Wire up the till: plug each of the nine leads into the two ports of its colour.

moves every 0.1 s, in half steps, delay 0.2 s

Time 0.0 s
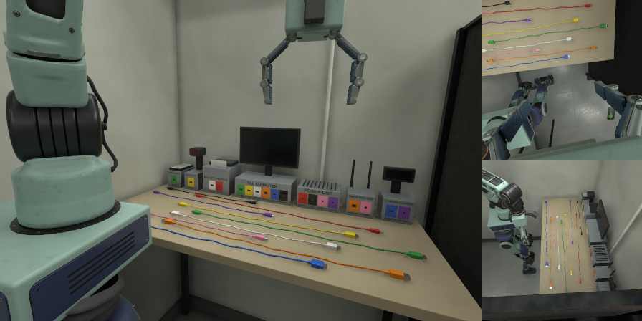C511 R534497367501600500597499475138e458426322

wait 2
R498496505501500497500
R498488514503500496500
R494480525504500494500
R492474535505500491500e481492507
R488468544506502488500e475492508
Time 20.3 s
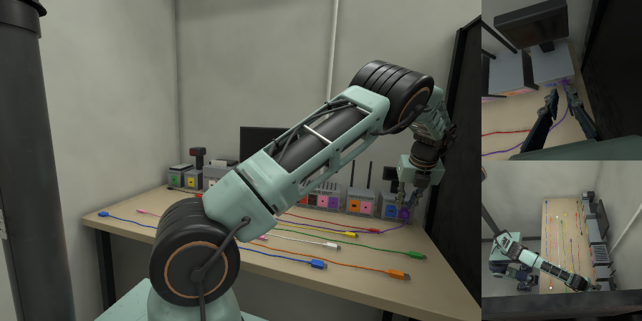C511 R636571434518587547594500465019e557494346

R393500514498460501500
R394500516498458501500
R399502516499456503500
R403502516499456503500e504502485
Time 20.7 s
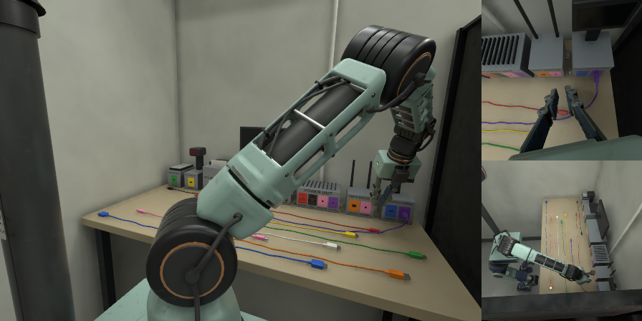C511 R613569436506587550599499489019e551485340

R404502518501454502500e506504490
R404502518501454502500e505504497
R404502518499454503500
R406500517499454503500
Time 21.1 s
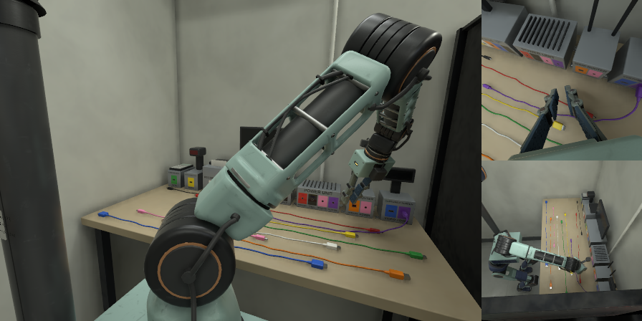C511 R592569440490587549597499522019e550484337

R405500519501456502500
R403500520501456502500
R402502518498456501500
R400504519498458501500
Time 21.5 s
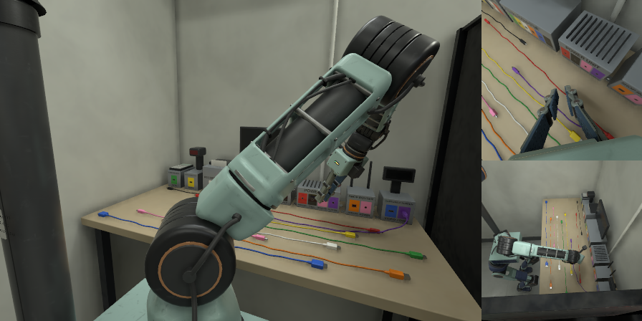C511 R571569444474587542584500554019e551485339

R394504520501458502500
R398512518501462502500
R401520517500466500500
R414526515500474500500
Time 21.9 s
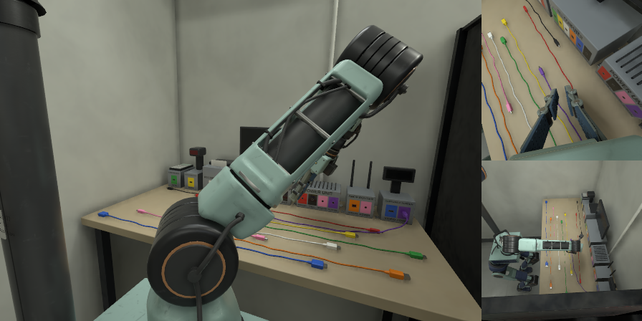C511 R549570448461587531563500578019e551486345

R430526512500480500500
R454520507500488500500
R470514503501494502500
R489506501
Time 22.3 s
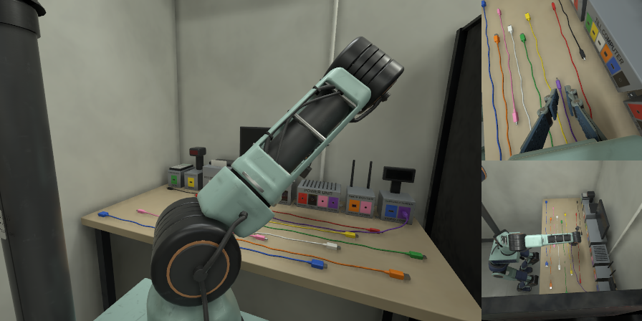C511 R530575451456587522546500589019e549488352

hold
R500500500500500500500
hold
R498502501499500498503
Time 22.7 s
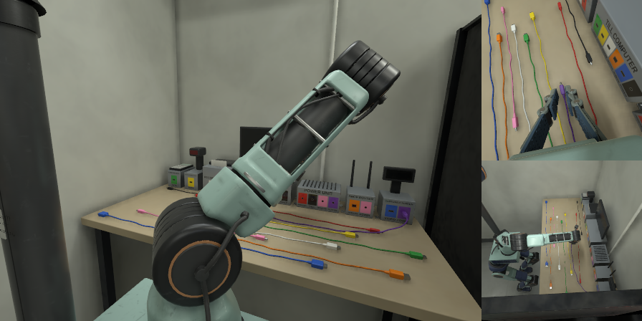C511 R526577452455587522543500590019e549488354

R495510503497500495500
R491520504496500491500
R487530506493500486500
R486536507491500482500
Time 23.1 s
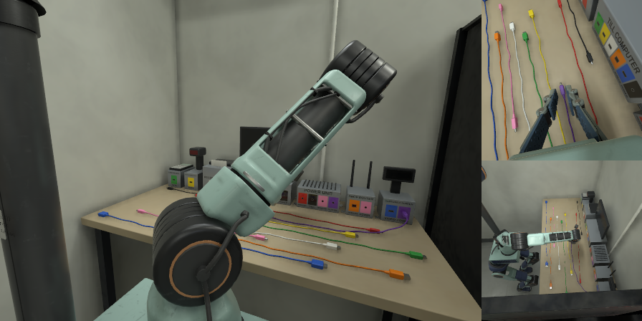C511 R525578452457588520543500590022e549488355

R485538505494500487500
R491532504
R498524501
R498514501
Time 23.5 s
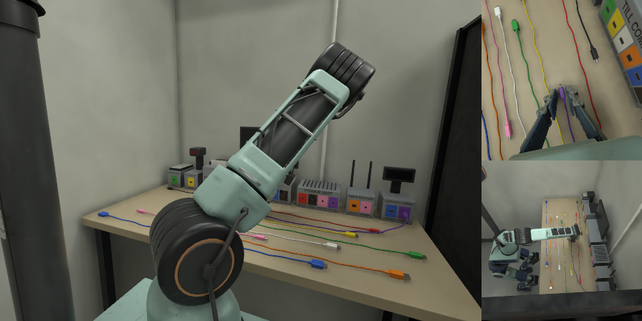C511 R523586453465592516543501590022e544487361

hold
hold
R498504496500500500490
R500500496500500500490e505502496
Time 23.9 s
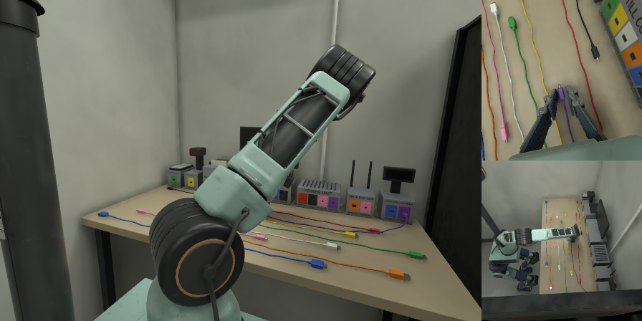C511 R522587454466592517543500590022e545488362

R502500495498500501490e505504497
R502498499498500501488e502502499
hold
hold
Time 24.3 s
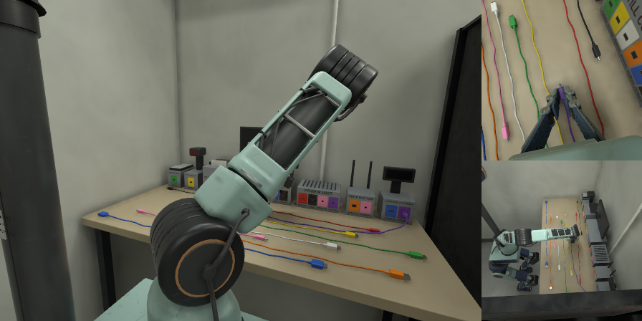C511 R523587453466593516543500590012e545488361

hold
hold
hold
R500486500
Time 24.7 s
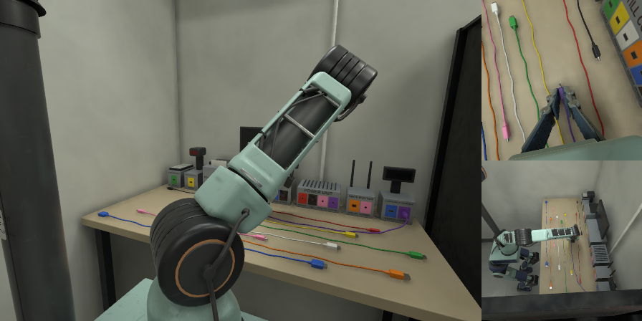C511 R523587453466593516543500590011e545488361

R502470499
R511448499500510500500
R524434499501522502500
R548442499503536501500
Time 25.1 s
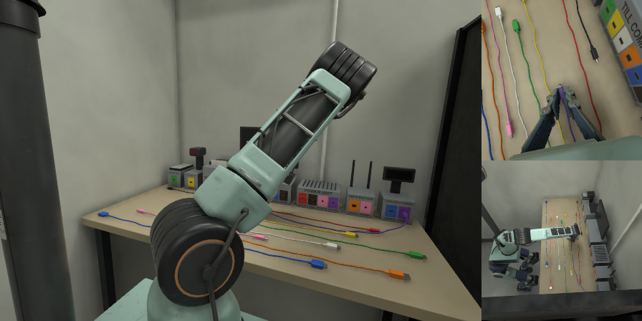C511 R523583453466593516544500590011e544487360

R569464500501546502500
R579480497502550504500
R578486496504552503500
R573492494504552500500
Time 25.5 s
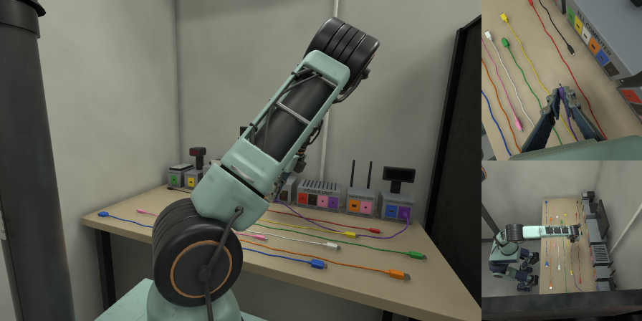C511 R534572453471592526568500574011e541480353

R570494493503554501500
R567496492503552501500
R566498490503552501500
R566498490504554498500
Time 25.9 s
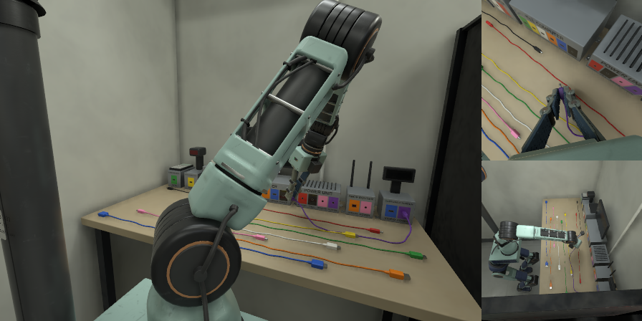C511 R550570451482591538591500542011e538475347

R565500488504552498500
R567500487504552498500
R573502489502552499500
R577510494502548499500
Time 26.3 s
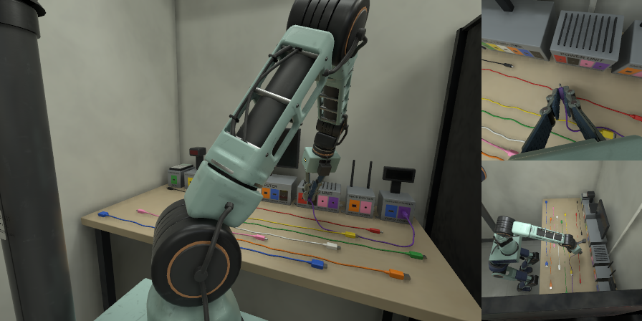C511 R565570449499590544600500503011e532471345

R578520500504546498500
R562534512504534498500
R546540522501524497500
R527532524
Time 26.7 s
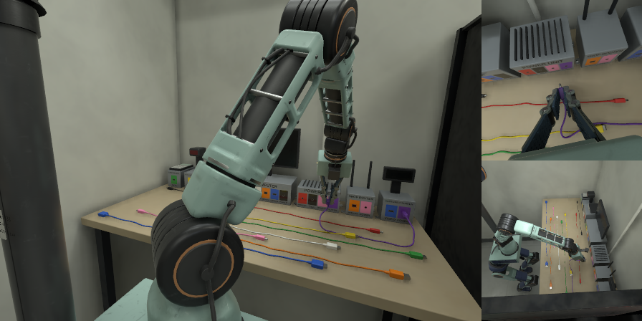C511 R581573448514589544595500469011e530471349

R515514522
R506502513
hold
R500500500
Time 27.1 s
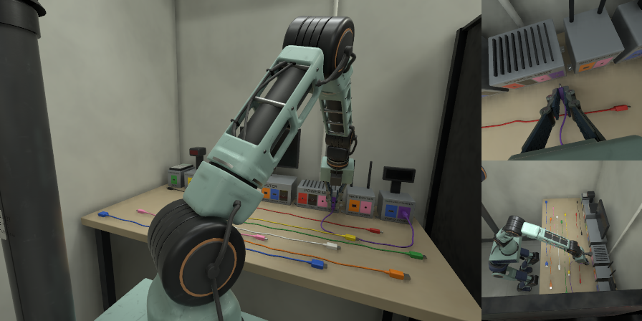C511 R586579453518589543592500462011e533476356

hold
hold
hold
hold
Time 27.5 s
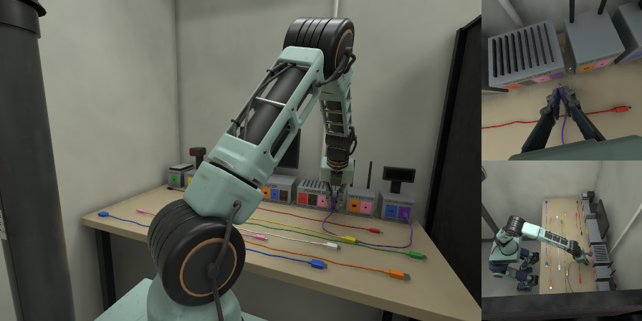C511 R586579453518588543593500462011e533476357

hold
hold
R502498504496502502500
R503498510493502503500
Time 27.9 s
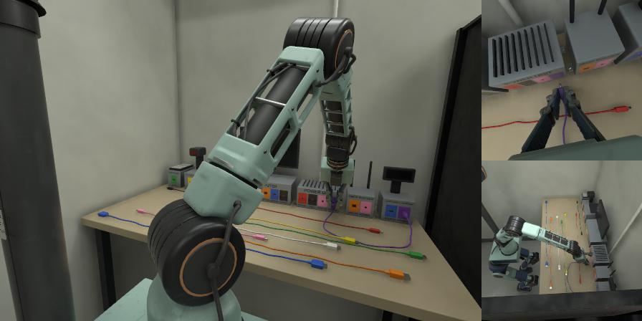C511 R586579453518588543593500462011e533476357

R503500516487500506500
R506498517485500505500
R507498519488502503500
R507500519
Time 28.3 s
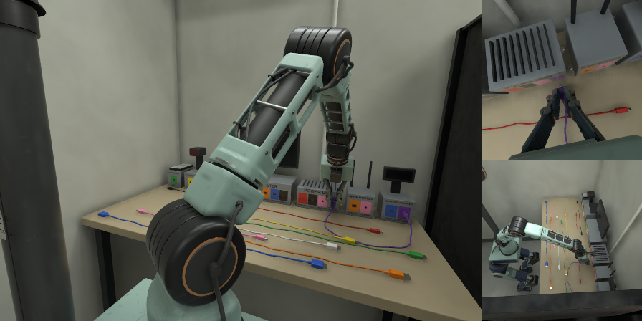C511 R587579456515592537592500462011e534478360

R506500517500500500500
R507500514
R505498515
R508496521505500497500
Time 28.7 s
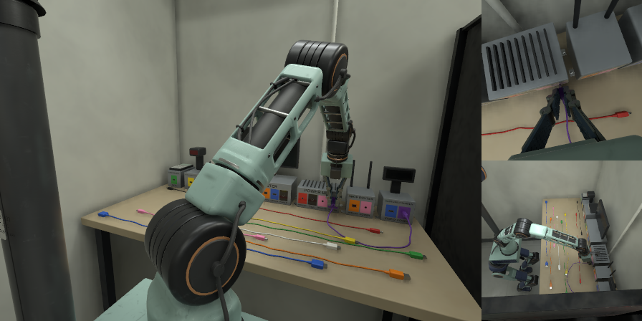C511 R588579459514593533592500461011e536482365

R507494523
R508494525507500497500
hold
hold
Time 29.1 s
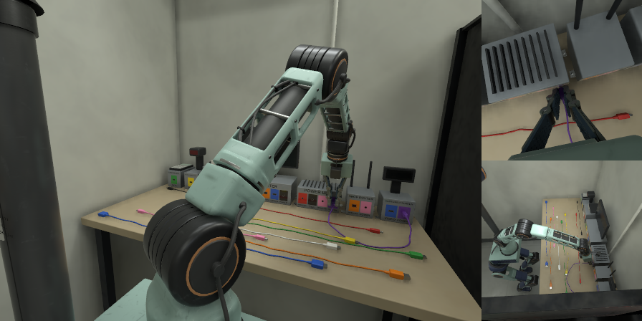C511 R589579460514594532592500461011e536484367

R503494512
R503494505504500498500e504496489
R501494502
R499496498
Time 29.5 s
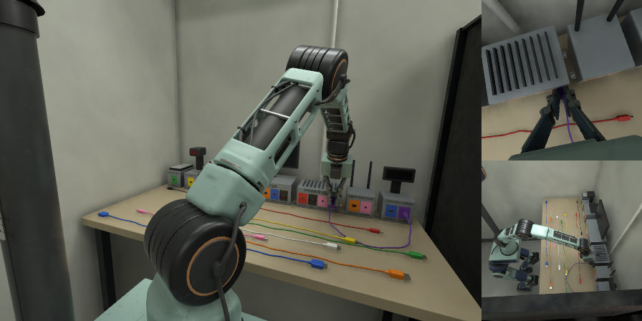C511 R589579461514593533592500461011e536484367

hold
hold
R500500500
hold
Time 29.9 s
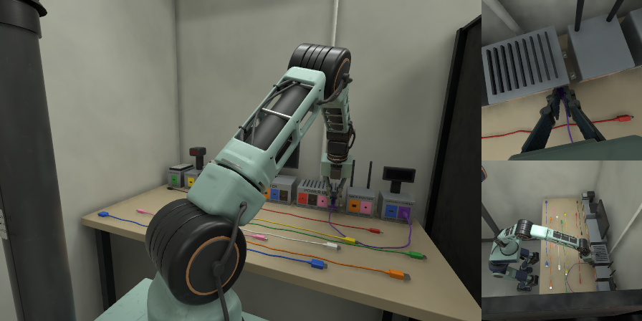C511 R589579461514593534592500461011e537484366

hold
hold
R499498498500500500510
R499498498500500500508
R499496498
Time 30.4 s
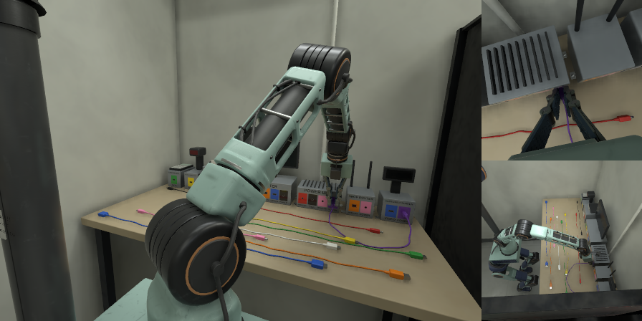C511 R589579461514593534592500461011e537484366

hold
hold
R500500500
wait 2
R498488496
R493472490
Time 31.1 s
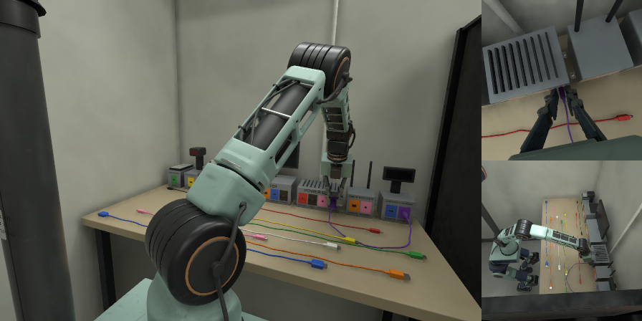C511 R589579460514593534592500461019e537483365

R472454484500494500500
R447448483500488500500
R415466490503478501500
R394488500503470501500
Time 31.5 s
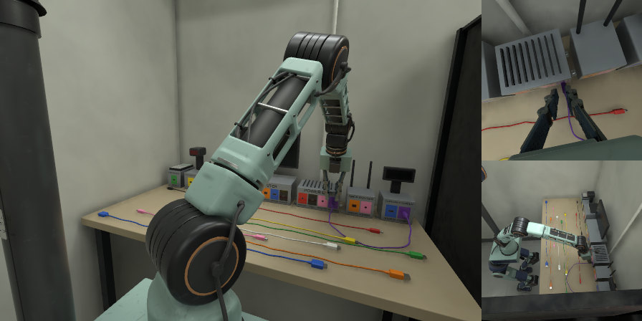C511 R585572458514593534593500464019e534480363

R385500505502462499500
R387500506502460499500
R393502503503458501500
R394502500504454503500
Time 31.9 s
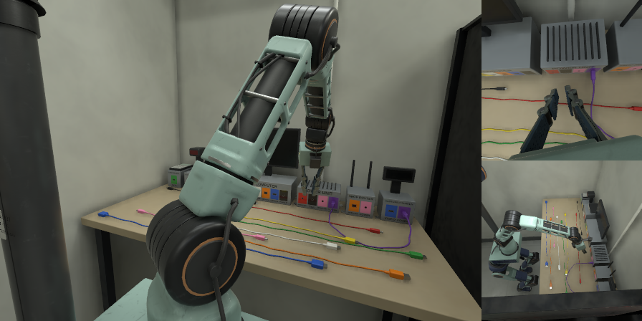C511 R562568458506592539599499487019e527472356

R397502499504454503500
R396500497504454503500
R396500497504452503500e514502487
R401502497504452503500
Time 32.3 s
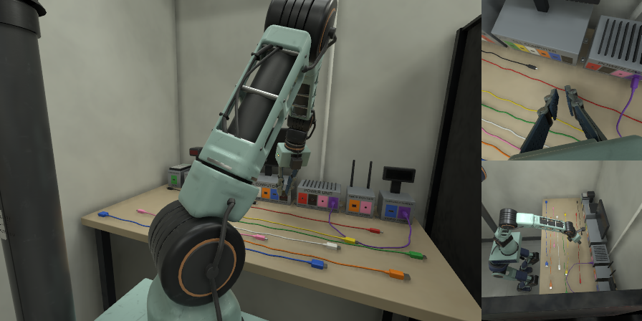C511 R539569458492591541598499520019e524469352

R401504497504452505500
R399502498504454505500
R396502497503454505500
R394502498502454504500
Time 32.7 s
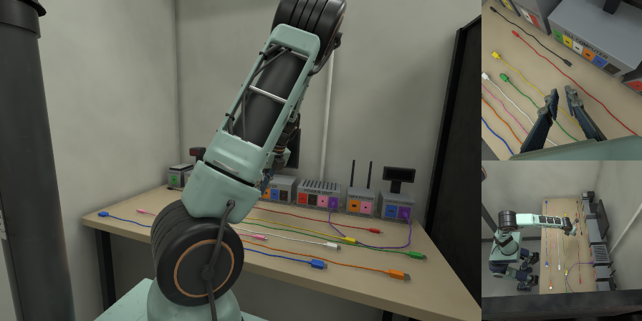C511 R517569457477589538585499553019e526470351

R393502499502454504500
R393504499502458504500
R392512497502462504500
R394520498503466505500
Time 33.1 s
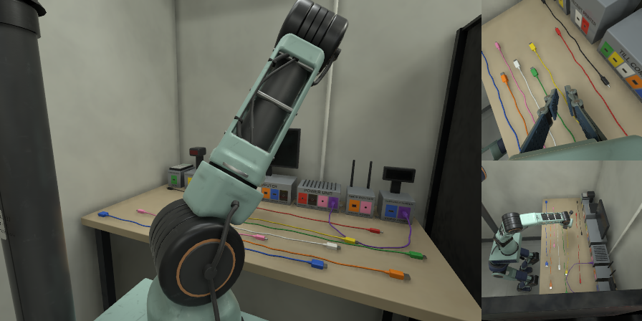C511 R494569457463588529562500578019e529473355

R411526499502472504500
R428526499501478502500
R453520499501488502500
R473514500501494502500
